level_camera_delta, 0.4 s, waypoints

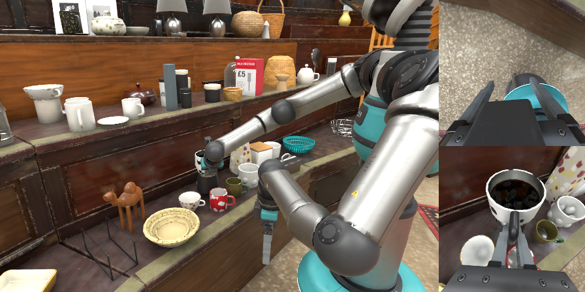R -48 495 993, -13 71 69, 98 0 18, 14. L 127 521 587, 0 100 0, 25 0 97, 80. Camera 631, 0 35 94, 100 1 0

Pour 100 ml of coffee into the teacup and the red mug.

R500493500502500500486 L500500500
